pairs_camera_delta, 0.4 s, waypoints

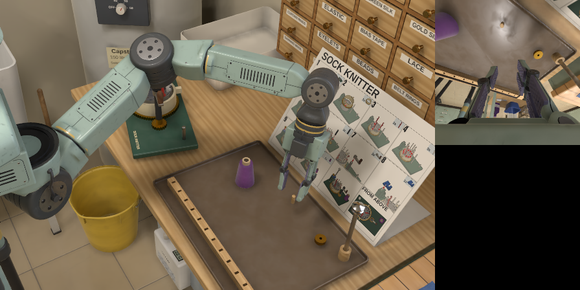R 171 93 1214, -16 85 50, 85 37 -37, 38. Base. Camera 1016, 2 -73 -68

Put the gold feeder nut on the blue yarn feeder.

position x=+57 y=+65 z=-14 rotation rx=-2.1 ry=-26.1 rz=-24.0 | base forward=+0 left=+0 turn_left=+0.0
